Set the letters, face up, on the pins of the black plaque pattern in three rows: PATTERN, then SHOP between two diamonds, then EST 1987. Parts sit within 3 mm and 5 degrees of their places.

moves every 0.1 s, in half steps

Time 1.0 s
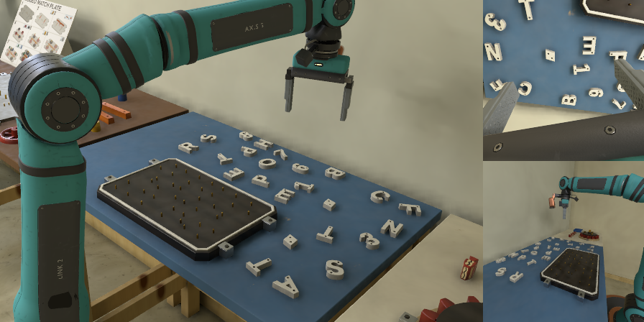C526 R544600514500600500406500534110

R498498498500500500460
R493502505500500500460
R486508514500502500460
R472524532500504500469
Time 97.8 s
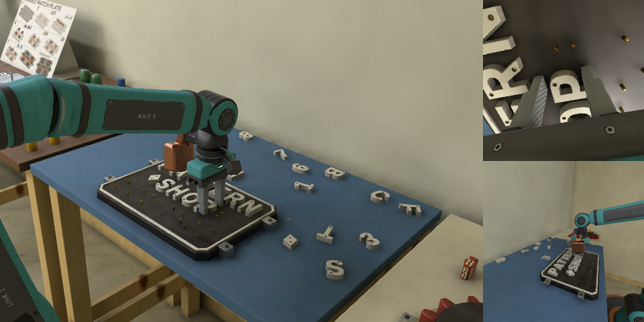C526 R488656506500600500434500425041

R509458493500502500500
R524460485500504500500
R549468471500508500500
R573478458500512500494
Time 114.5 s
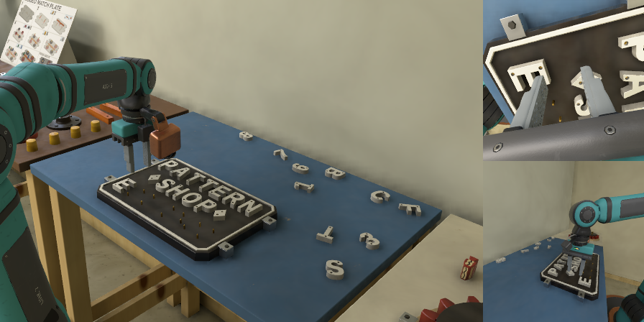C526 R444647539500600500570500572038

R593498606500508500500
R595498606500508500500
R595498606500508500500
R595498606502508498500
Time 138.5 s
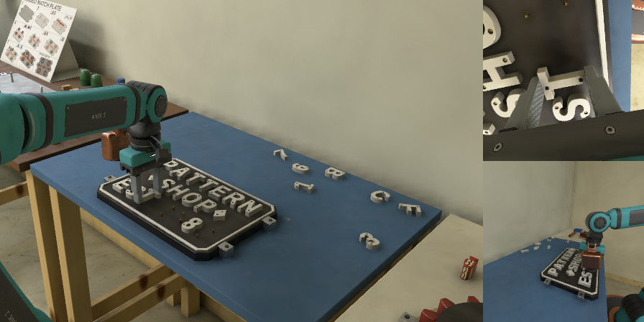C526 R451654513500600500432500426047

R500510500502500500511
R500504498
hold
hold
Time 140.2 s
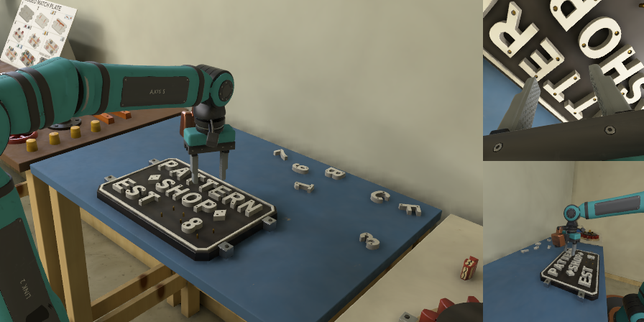C526 R489647525499600500405499470058

R652498546500560498500
R652500548500560498500
R652500548500560498500
R650500546500560498500
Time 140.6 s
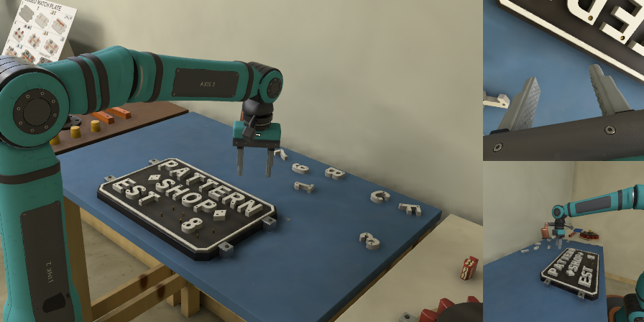C526 R517647534499600500400499508058

R648500546500558498500
R635506544500554498500
R618516538500546498500
R587522528500536498500
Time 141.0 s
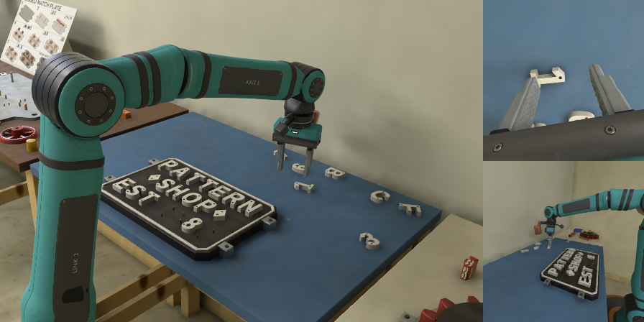C526 R538649541499600500407499536058

R557524518500524498500
R527516508
R510506503
hold
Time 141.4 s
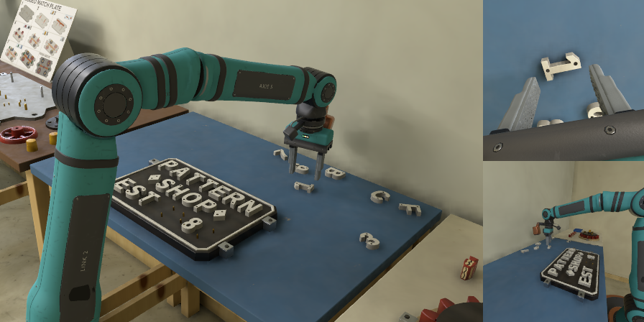C526 R546652543499600500411500546058

hold
R497512496
R497528494500502498500
R497538494
R498536498
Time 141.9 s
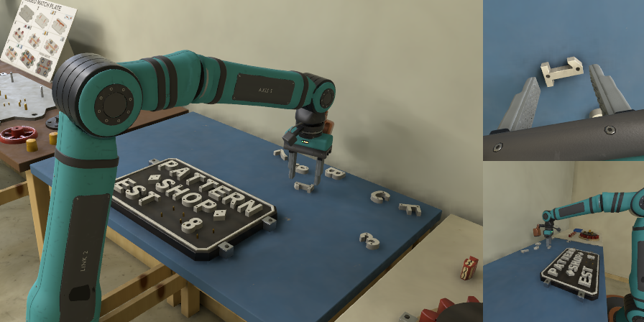C526 R546657543500600500412500547058

R498528498
R498516498
R498506498502500500500
hold
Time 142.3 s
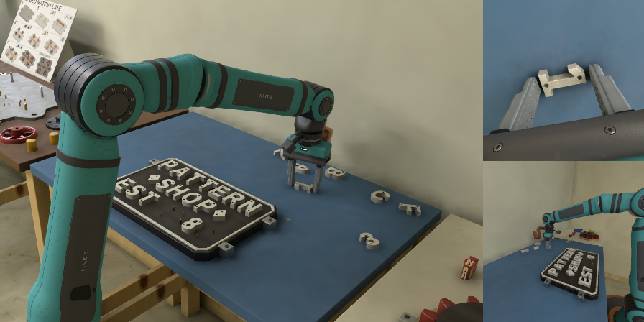C526 R546661543500600500412500547058

hold
R498498498500500500482
hold
hold
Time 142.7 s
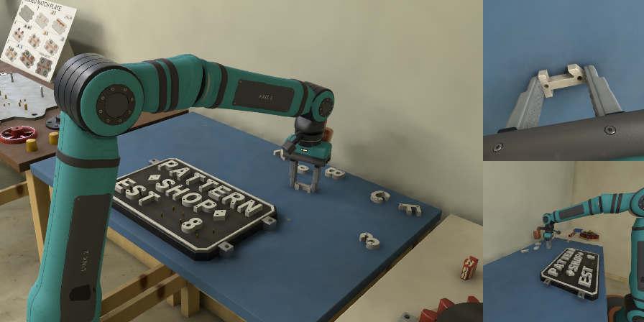C526 R546661543500600500412500547047

hold
hold
R498496500500500500490
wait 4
R496496499
hold
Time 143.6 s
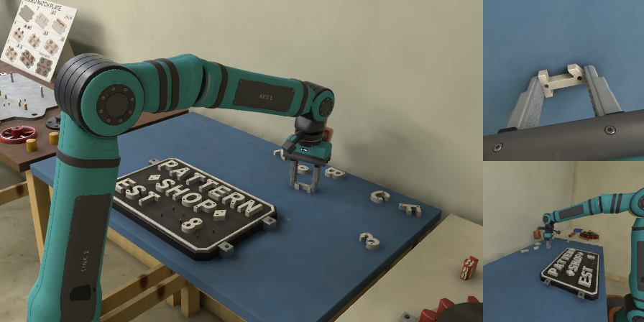C526 R546661543500600500412500547047

hold
hold
R498482498
R496464499
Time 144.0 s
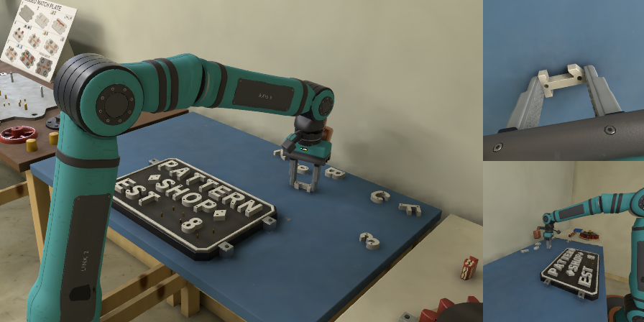C526 R546660543500600500412500547047

R487442494500508500500
R472434486500516500500
R446438471500534500500
R420452459500550500500
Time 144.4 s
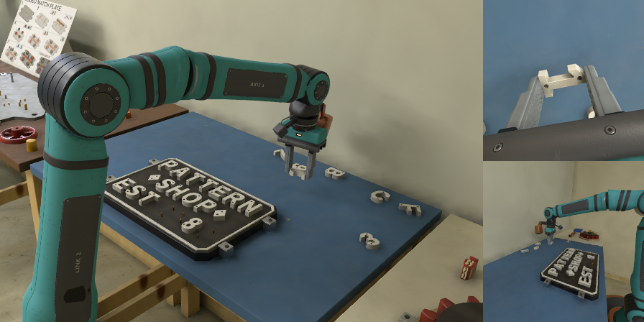C526 R542650541500600500417500555047

R394470446500566500500
R378486438500576500500
R370494433500580500500
R368498433500582500500
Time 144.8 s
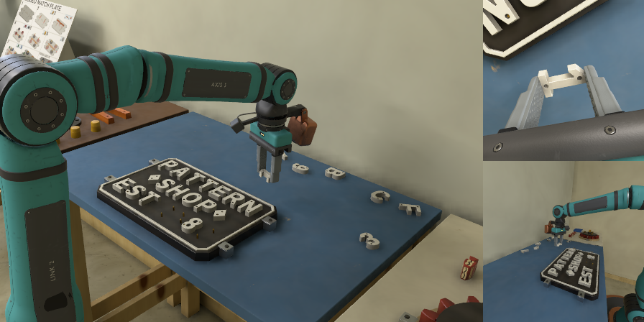C526 R519647529500600500454500589047

R370498433500582500500
R370498433500584502500
R370498433500584502500
R368498433500584502500
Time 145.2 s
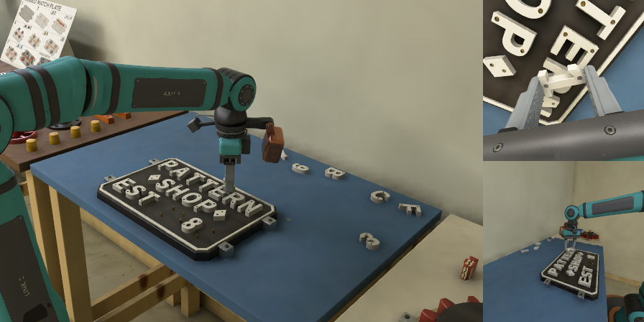C526 R495647517500600500505499600047

R370498433500582500500
R372498433500580500500
R380502438500574502500
R396510446500566502500
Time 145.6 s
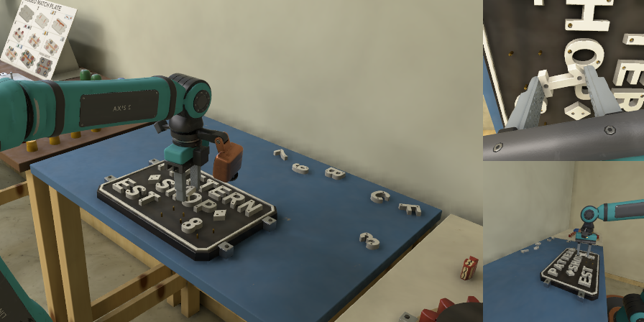C526 R473647505501600501552499586047

R424516460498550502500
R450516475498534502500
R474510487
hold
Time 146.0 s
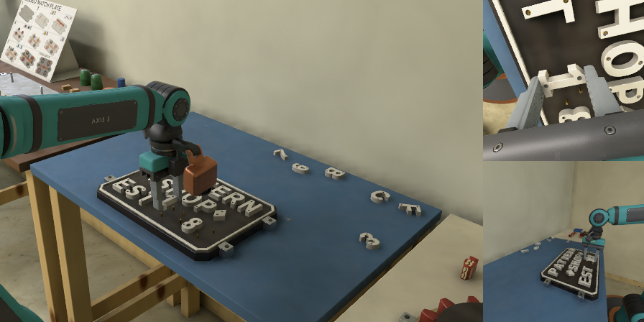C526 R464650501500600500568500574047

R498500498
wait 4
R502500498
hold
hold
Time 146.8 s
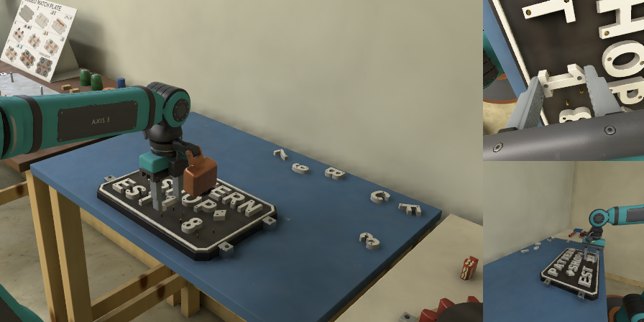C526 R464651500500600500568500574047

hold
R500508500500502500500
R500518500
R500524500
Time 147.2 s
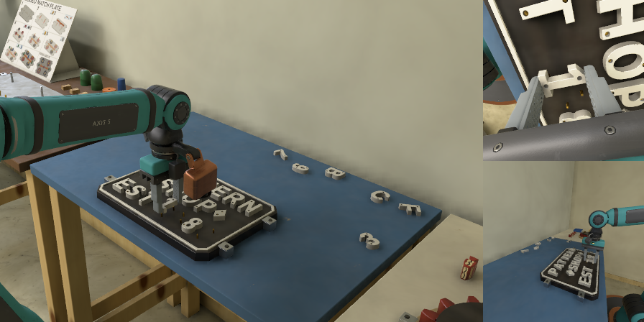C526 R464652501500600500568500573047

R500524498
R500518498
R500514500502500500511
hold
